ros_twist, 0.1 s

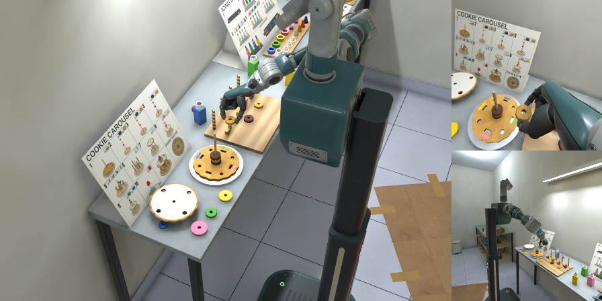R 399 -243 166, 2 42 -91, 100 -5 0, 19, tips 15 24 124, 15 70 125, 7 45 62, -10 42 56, -22 42 51. Base. Camera -202 1114 1530, 29 -63 -72, -92 -40 -2

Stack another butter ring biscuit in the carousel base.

twist: {linear: {x: 0.064, y: 0.161, z: 0.070}, angular: {x: 0.00, y: 0.00, z: 0.00}}
gripper: {position: 0.003}
thumb: {thumb_x: 0.000, thumb_y: 0.000, thumb_z: 0.000}
index: {index_x: 0.000, index_y: 0.000, index_z: 0.000}
middle: {middle_x: 0.000, middle_y: 0.000, middle_z: 0.000}
ring: {ring_x: 0.000, ring_y: 0.000, ring_z: 0.000}
little: {little_x: 0.000, little_y: 0.000, little_z: 0.000}
cmd_vel: {linear: {x: 0.000, y: 0.000}, angular: {z: 0.00}}
